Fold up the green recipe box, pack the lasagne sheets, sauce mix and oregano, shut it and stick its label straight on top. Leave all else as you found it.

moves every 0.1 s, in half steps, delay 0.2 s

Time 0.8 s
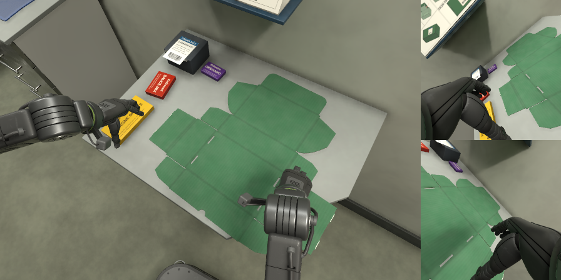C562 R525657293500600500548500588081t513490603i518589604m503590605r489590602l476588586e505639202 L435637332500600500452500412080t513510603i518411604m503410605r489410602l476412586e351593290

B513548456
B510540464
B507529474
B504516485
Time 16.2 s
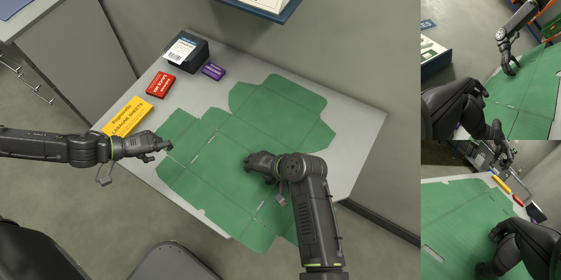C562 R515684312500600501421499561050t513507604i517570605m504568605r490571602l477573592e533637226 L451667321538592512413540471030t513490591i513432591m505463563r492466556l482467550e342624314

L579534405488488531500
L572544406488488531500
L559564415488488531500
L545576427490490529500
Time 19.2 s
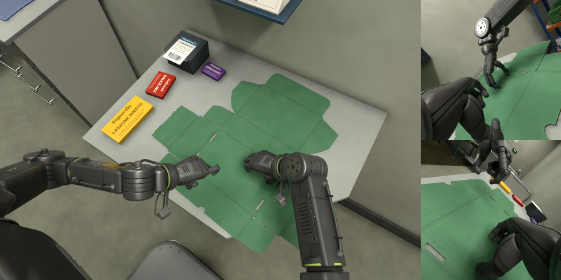C562 R516684312500600501421499561050t513508604i517571605m504569605r490571602l477573592e533637226 L480670306526596512414528458029t512489591i513432591m505463563r492466556l482467550e377652309

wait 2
L520508469501502496500
L537514437503504493500
L552520409504506491500
L556520402504506489500e553542441
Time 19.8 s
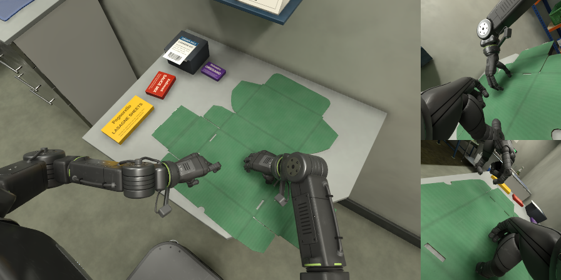C562 R516684312500600501421499561050t513507604i517570605m504569605r490571602l477573592e533637226 L481670305527595513414530459029t513490591i513432591m505463563r492466556l482467550e379654307

L556520402504508489500
L556520402504508489500
L556520402504508489500
L557520404504506489500
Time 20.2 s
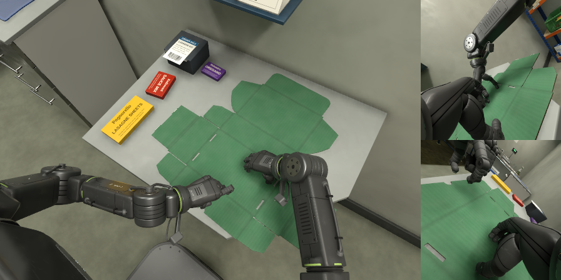C562 R516684312500600501421499561050t513508604i516571605m504569605r490571602l477573592e532637226 L491673289533593514415536462029t513490591i513432591m505463563r492466556l482467550e388661297

L556530408504506489500e548522438
L553542417504506491500
L546566437
L537580463
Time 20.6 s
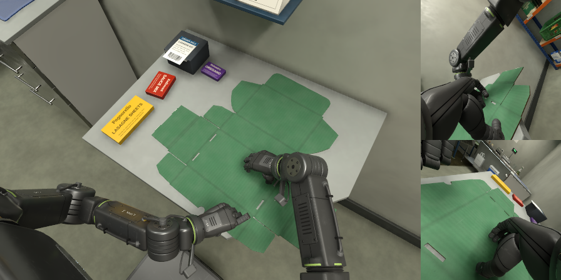C562 R516684312500600501421499561050t513508604i516571605m504569605r490571602l477573592e532637226 L500677273539591515416542467029t513490591i513432591m505463563r492466556l482467550e396665286

L529568494
L526540515
L524514527
L523502530
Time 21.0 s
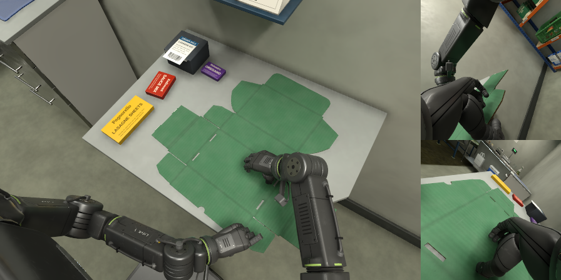C562 R516684312500600501421499561050t513508604i516571605m504569605r490571602l477573592e533637226 L507689267541590515416544468029t513490591i513432591m505463563r492466556l482467550e399666281

L518486525497500505500
L509470521496500511500e524490527
L495458526492500518500
L485458534493500522500
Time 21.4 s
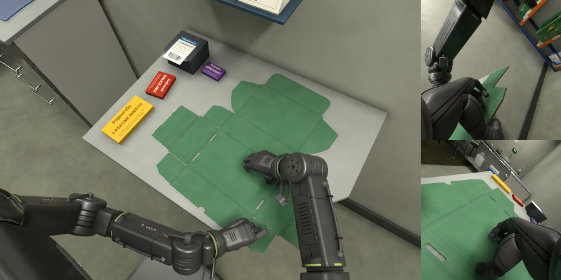C562 R516684312500600501421499561050t513508604i516571605m504569605r490571602l477573592e533637226 L510689271540590515415543468030t513490591i513432591m505463563r492466556l482467550e402665284

L484470530494502520500
L488482521496502511500t496499500
L494492511t495499499
Lt494498499
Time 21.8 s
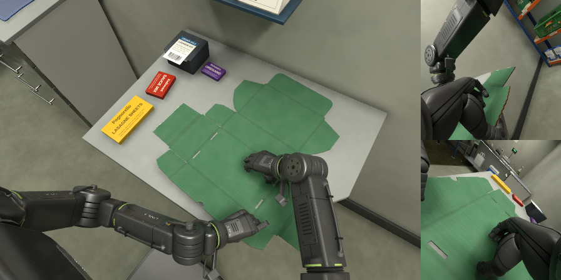C562 R516684312500600501421499561049t512510604i516572605m503570605r490571602l477573592e533637226 L508683274530595511412532466031t516491591i513432591m505463563r492466556l482467550e405664289

Lt493498499
Lt492498499
L499492504502502498500
R499530494 L502480502506500489500t492498498
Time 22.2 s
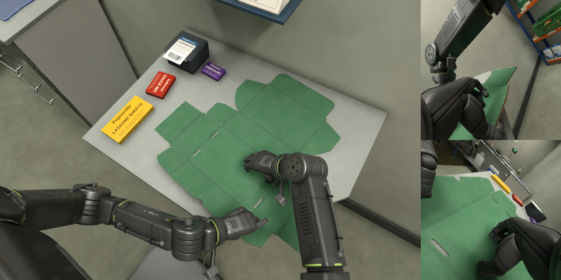C562 R516684312500600501421499561048t512511604i516572605m503571605r490571602l477573592e532637226 L508682275530595511411532466031t516491591i513432591m505463563r492466556l482467550e405664289

R499532494 L503472503506496482500
L502472508506486482500t493498498
L501474514505476485500t495498498
L498478517506470489500
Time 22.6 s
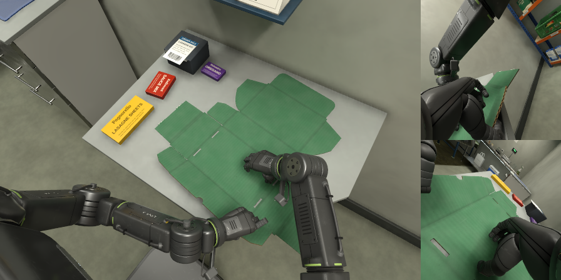C562 R516684312500600501421499561048t512511604i516572605m503570605r490571602l477573592e532637226 L508680275535592514414538466030t512490591i513432591m505463563r492466556l482467550e403664287

L488482527505474493500
L468486542502484500500t497499498
L451492558497494507500t498499498e459494538
L441498566493504514500e450486560
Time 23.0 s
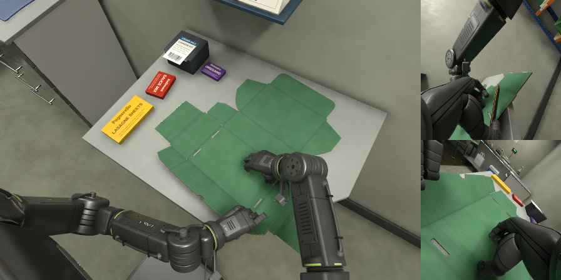C562 R516684312500600502421499561048t512511604i516573605m503571605r490571602l477573592e532637227 L508676277539590522423545455029t511489591i513432591m505463563r492466556l482467550e402666282

L437502569491508516500t497499499e448480569
L440504571490512519500t496500499
L440504573492514518500
L441506576492516518500t491499499
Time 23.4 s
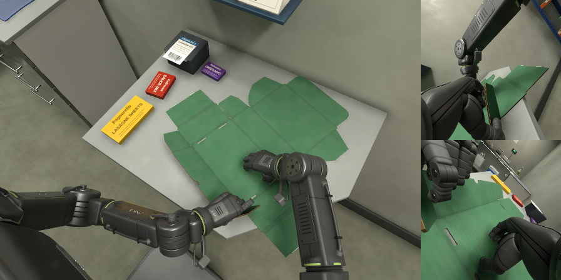C562 R515684312499600502421498561042t513520603i517575605m503573605r490571602l477573592e532637227 L498676286533593518420538454029t517489591i513432591m505463563r492466556l482467550e394664291

L441504578494516518500
L442502580493518516500
L445496576494518511500t489498498
L446484573
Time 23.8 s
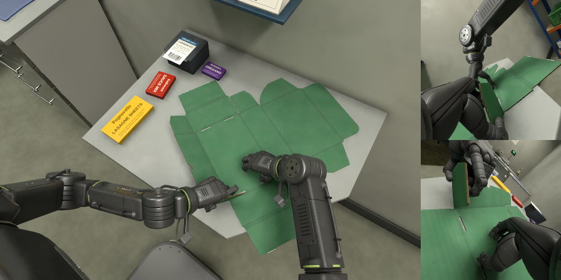C562 R515684312499600503421497561039t515523602i517575605m503574605r490571602l477573592e532637226 L488677297525596512414528458030t515490591i513432591m505463563r492466556l482467550e385658302

L458480560500508502500
L474482540t493499498
R502530489
Lt501501500
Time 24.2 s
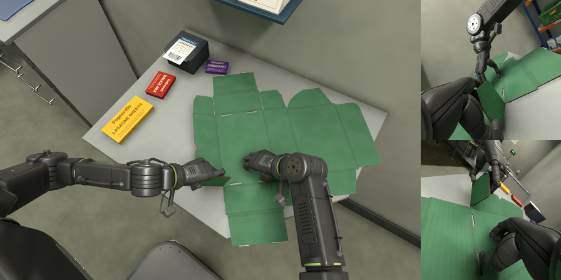C562 R515684313498600503421497561037t516523602i516574605m503571605r490571602l477573592e532637226 L480675307523597509410525463029t510489590i513432591m505463563r492466556l482467550e376652310

Lt506502501
Lt507502501
hold
hold
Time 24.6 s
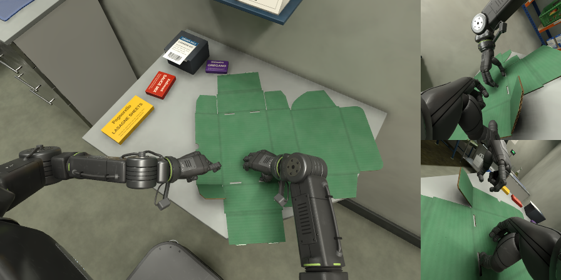C562 R515684313499600503421497561037t516522602i516573605m503571605r490571602l477573592e532637226 L479674309523597509410525464029t510489590i513432591m505463563r492466556l482467550e375651311

hold
L502502498
hold
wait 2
R502516491 L495488485501494496500
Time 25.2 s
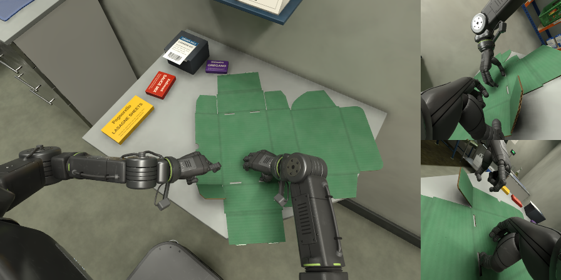C562 R515684313499600503421497561037t516522602i516573605m503571605r490571602l477573592e532637226 L479675309523597509410525464030t513490591i513432591m505463563r492466556l482467550e375651310

R501502494 L486476472504486491500
R500488498 L479464460508480488500e486520466
R498478500497500497500t497488501i501497500 L476460456507478486500
R495476507500512498500t499490501i500502500m500503500r500503500l500503500 L476458454507478486500
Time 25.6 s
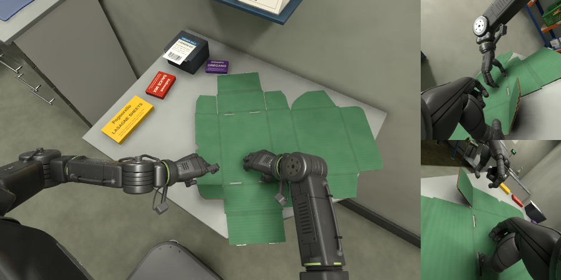C562 R515684312499600501421499561042t514516604i517571606m503570605r490571602l477573592e533637226 L477672306526596512413529459030t513490591i513432591m505463563r492466556l482467550e374653307

R494482511500526498500t500488501i500509500m500509500r500508500l500508498 L474462457507480486500
R497492513500538500500t500487500i500512500m500512500r500512500l500509497 L481474469506486490500
R499498515500542500500t500490500i500510500m500510500l500507497 L488486482503492495500
R499500515500544500500 L497496495
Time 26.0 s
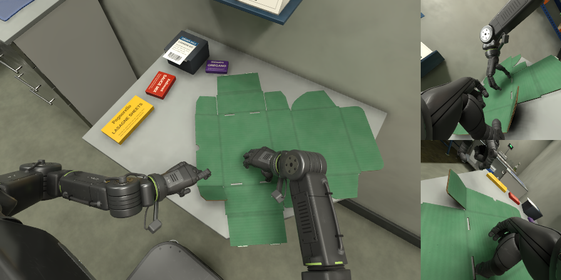C562 R515681314500600500428500570065t513501605i518578606m503578606r489578602l477580590e533636226 L474665299532593519421537451030t513490591i513432591m505463563r492466556l482467550e372657300

R499502515500544500500
R497502515500544500500
R499500515502542500500
R497500515502542500500
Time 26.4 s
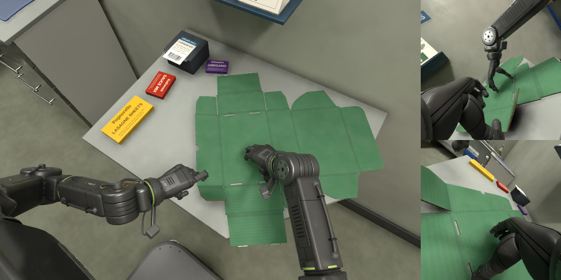C562 R515681317500600500448500586075t513496605i518584606m503583605r489583602l477583588e532638224 L474665299532593520422537450030t513490591i513432591m505463563r492466556l482467550e372657299

R499500515502542500500
R497500515500542500500
R499500515500544500500
R497500515500544500500
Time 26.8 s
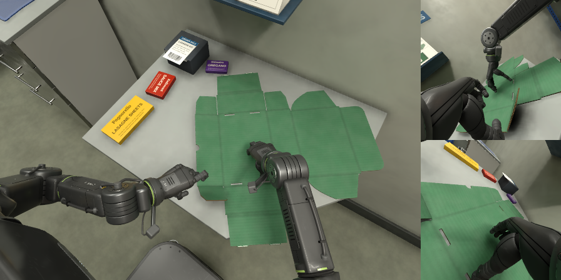C562 R515681320500600500471500596075t513496605i518583606m503583605r490583602l477583588e531640224 L474665299532593520422537450030t513490591i513432591m505463563r492466556l482467550e372657299

R499502513500540500500
R498514509500528500500
R499526504
R498530500
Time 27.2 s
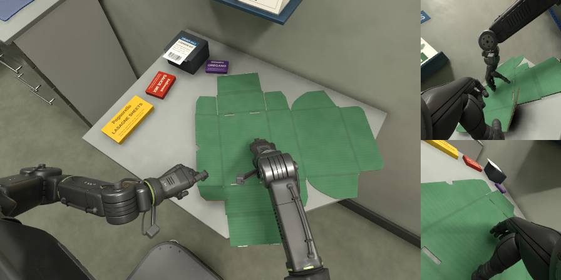C562 R515682322500600500493500600075t513496605i518583606m503583605r490583602l477583588e528642225 L473665299532593520422537450030t513490591i513432591m505463563r492466556l482467550e372657299

R499526496
R498520480500490500500
R499520466498480500500
R499520457498472500500e523492466
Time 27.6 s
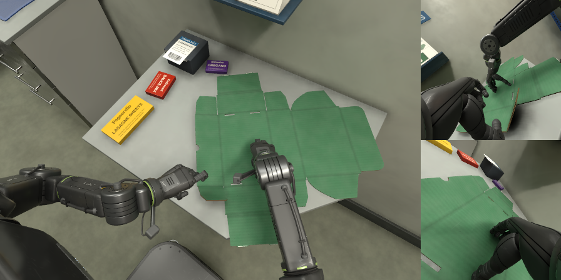C562 R515684322500600501495499600075t512496605i518584606m503584605r490583602l477583588e527643225 L473665298532593520422537450030t513490591i513432591m505463563r492466556l482467550e372657299

R501520457500470500500t500498499
R500520463500470500500t499497499 L502500498
R501520467500468500500m501498501
R499520469500468500500t498496498
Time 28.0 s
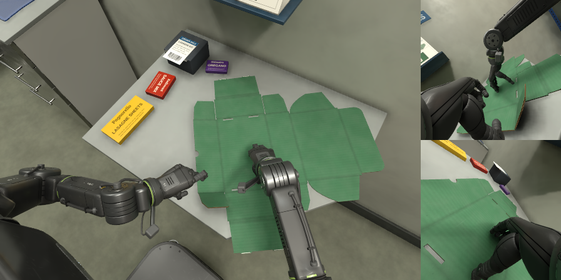C562 R514684317500600501479499598074t515498605i518584606m503585605r490583602l477583588e531641220 L473665299532593520422537450030t513490591i513432591m505463563r492466556l482467550e372657299

R500520471500468500500t497496499
R500520473498468500500t496496499m502497502
R499520476498466500500t495498500
R499520476498466500500m503496502
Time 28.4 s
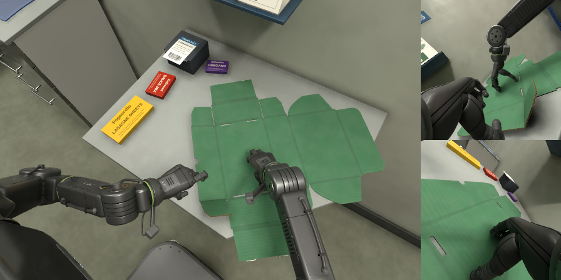C562 R514684313500600502463499593078t515494604i517584606m502585605r490583602l477583588e533640218 L473665299532593520422537450030t513490591i513432591m505463563r492466556l482467550e372657299

R497518476496466501500t495500500i500499500
R499520476496466501500t497501500m503497501
R501520477496466501500t498507501i500498501
R501520477496466501500t500513501i500495501m502495501
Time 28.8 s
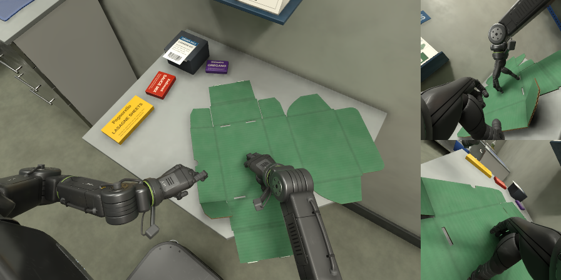C562 R514684310500600502448498585078t513495605i517583606m501587605r490583602l477583588e534638217 L473665299532593520422537450030t513490591i513432591m505463563r492466556l482467550e372657299

R501520477498468500500t500515501i500493501m502493501
R502520479498468500500t500515501i500493501
R502520479500468502500t499511501
R502522481498466502500t499505500i500497500
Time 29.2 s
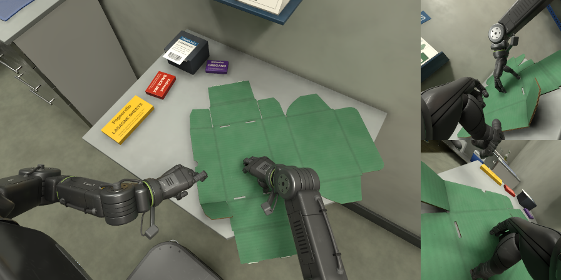C562 R514684308501600501434500575068t514502605i517580606m503586605r490583602l477583588e535637218 L473665298532593520422537450030t513490591i513432591m505463563r492466556l482467550e372657299

R500522482498468502500t499501500i501499500m501497500
R501522487498476502500t499497500i501501499
Rt499495500i501502500
R503522493t500493500
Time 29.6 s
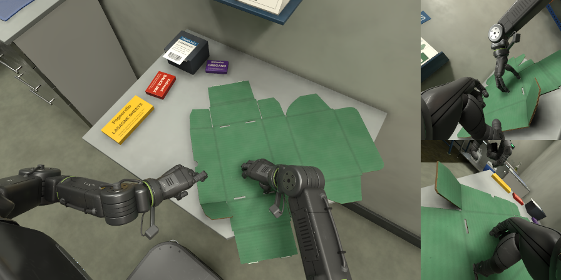C562 R514684306501600500422500563062t513506606i517579606m503582605r490583602l477583588e536636219 L473665299532593520422537450030t513490591i513432591m505463563r492466556l482467550e372657299

Ri500502500m500500501
Rt499492499
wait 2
Rt500492499
L504500501
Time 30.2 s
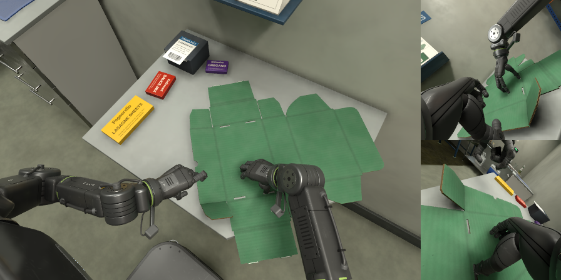C562 R513684305501600500421500561064t513505606i517581606m503582605r490583602l477583588e535636220 L473665299532593520422537450030t513490591i513432591m505463563r492466556l482467550e372657299

Rt500491499i500501500
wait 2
L518508498498514502500
L534516497499528506500
Rm501501500 L546522496498540509500
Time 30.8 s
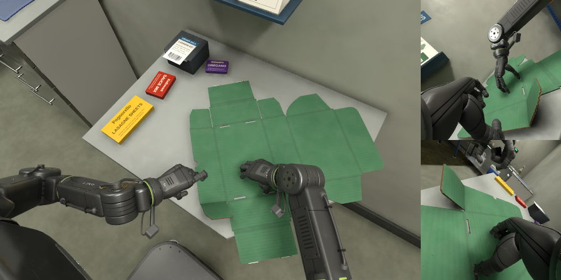C562 R513684305501600500421500561064t513505606i517582606m503581605r490583602l477583588e535636220 L474665299532593519421537451030t513490591i513432591m505463563r492466556l482467550e373657300

L548524496498544509500
L548524494498544509500
L546526494498544509500
L545528492496544509500
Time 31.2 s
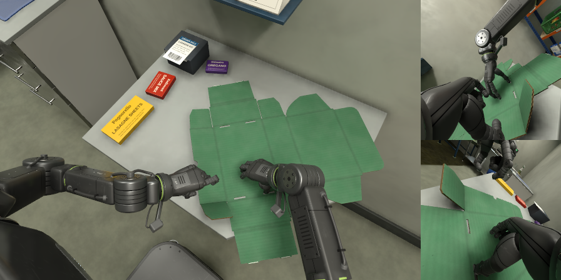C562 R513684306501600500421501561064t513505606i517582606m503581605r490583602l477583588e535636220 L481669298531595511410533471030t513490591i513432591m505463563r492466556l482467550e377654307

L541534491496544509500
L532548489495540507500
L524560487497532507500
R505514493 L515558486499520504500
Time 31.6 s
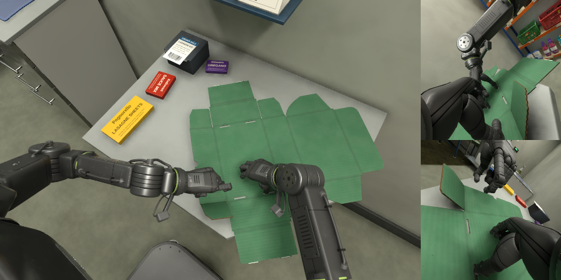C562 R513684306501600500421501561064t513505606i517582606m503581605r490583602l477583588e535636220 L487674296528596502404528493030t513490591i513432591m505463563r492466556l482467550e382649314

R505508493 L508548488
L504536491500504500500
L502530489500500500500
L505522476500492500500
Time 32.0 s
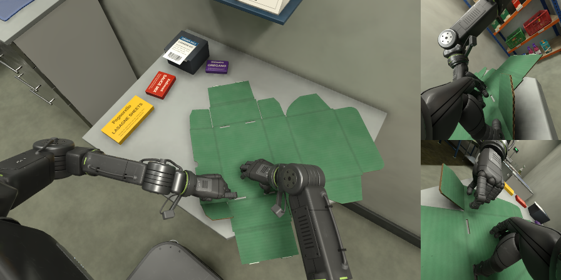C562 R514684305501600500421501561065t513504606i517582606m504580605r490583602l477583588e536636220 L489683294526597499403526502030t513490591i513432591m505463563r492466556l482467550e383650314

R503508493 L508512463500482500500
L513504456500474500500e519542445
R505506495 L517502457500470500500
R505506497 L518502461500470500500t504501500
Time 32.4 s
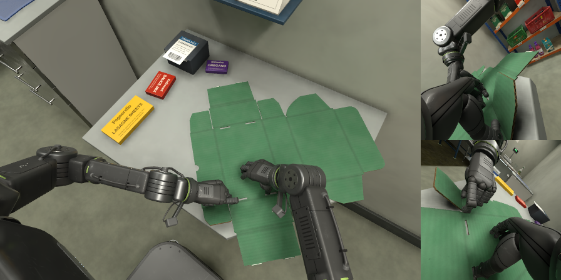C562 R514684305500600500421500561068t512501606i517582606m504580605r490583602l477583588e536636219 L490686290526597501403526495029t510489590i513432591m505463563r492466556l482467550e384654308

R505506497 L519502465500470498500
R507506496 L521500467500470498500t504501500
R509506496 L524500468500468500500
R511506495 L526502470500468500500
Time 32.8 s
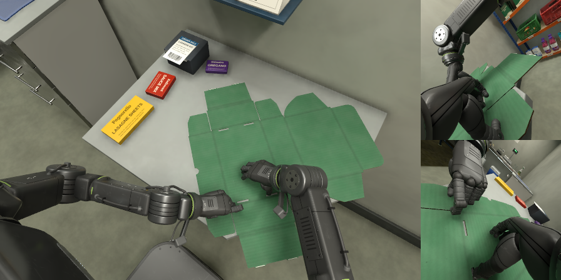C562 R514684305500600500421500561069t513501606i517582606m504581605r490583602l477583588e536636219 L493685284525597505406526479029t513489591i513432591m505463563r492466556l482467550e389661298

R511506495 L528502469502468500500t502501500
R511506495 L530500469502470500500t501501500
R511506495 L530500469500470500500
R513506495 L532500470500470500500
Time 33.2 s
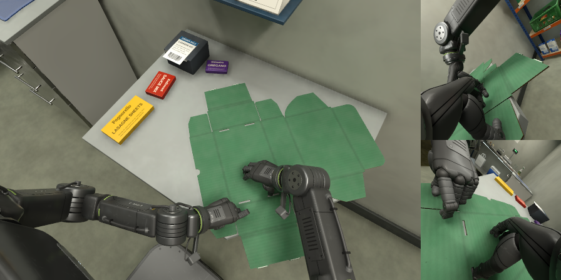C562 R516684304500600500421500561069t513501606i517582606m504582605r490583602l477583588e536636219 L498685280524597510411526462030t514490591i513432591m505463563r492466556l482467550e395665287

R513506495 L535502472500470500500
R513506495 L537502473502470500500t500501500
R513506495 L537500473502470498500e552498450
R515506495 L538500475502470498500e557494463
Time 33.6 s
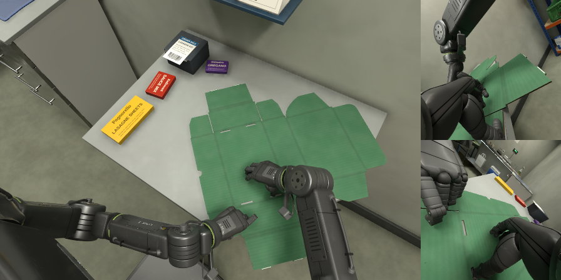C562 R517684304500600500421500561070t513500606i517582606m504582605r490583602l477583588e536635218 L503685275521597513418525448030t513490591i513432591m505463563r492466556l482467550e403667276

R515506495 L538500477500472500500e559488479
L527498484500482500500e545490490
L515498493500490500500t499500500
hold
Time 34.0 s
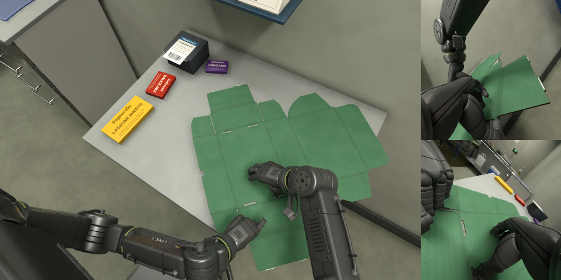C562 R520684303500600500421500561070t512500605i517582606m504583605r490583602l477583588e537635218 L509685271519597517428525436030t514491591i513432591m505463563r492466556l482467550e413665271

Lt499499500
hold
hold
hold
hold
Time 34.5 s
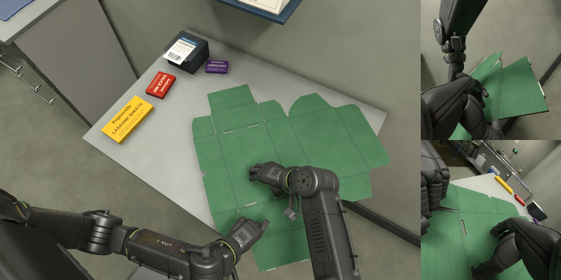C562 R520684303500600500421500561070t512500605i517582606m504583605r490583602l477583588e537635218 L510685271519597517429526435030t512490591i513432591m505463563r492466556l482467550e414665271

L496500501
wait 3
L497476497506510490500e494498528
L497452495513522483500e480502531
L494436499518530478500e467506528
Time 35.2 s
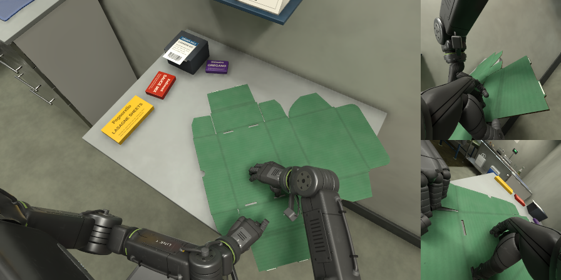C562 R520684303500600500421500561070t512500605i517582606m504583605r490583602l477583588e537635218 L510685271519597517429526435030t512490591i513432591m505463563r492466556l482467550e413665272

L488438509516530480500e455508518
L468456540510528488500e439506540
L446474573505526495500e424496572
L429488597500524502500e411486599
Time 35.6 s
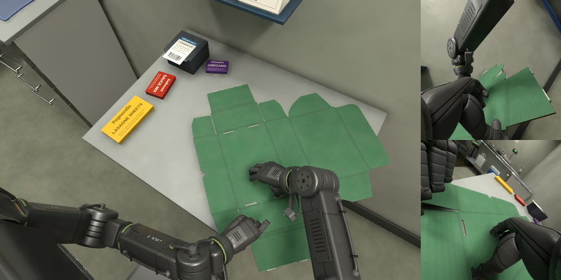C562 R520684303500600500421500561070t512500605i517582606m504583605r490583602l477583588e537635218 L509676272533592521423539449030t512490591i513432591m505463563r492466556l482467550e407666277

L423492605499522504500e407474608
L421494607497522507500e406460611
L423494607497522507500e405448609
L430494612498522509500e411434608
